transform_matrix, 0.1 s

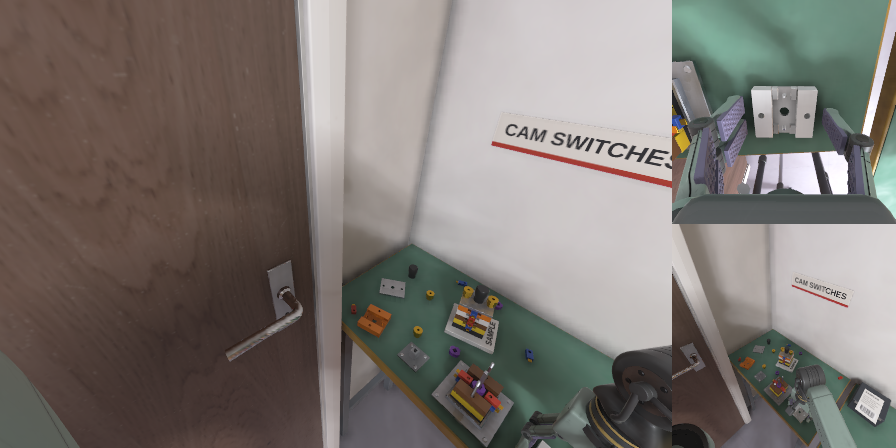R 524 -154 28, 0 1 -100, -37 -93 -1, 80. Base. Camera 231 48 547, 70 46 -55, 54 -84 0
matrix: 0.929 -0.371 0.002 0.524 -0.371 -0.929 0.005 -0.154 0.000 -0.006 -1.000 0.028; gripper: 0.080
base: 0.000 0.000 0.000

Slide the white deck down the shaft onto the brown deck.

matrix: 0.929 -0.371 0.003 0.524 -0.371 -0.929 0.005 -0.154 0.001 -0.006 -1.000 0.020
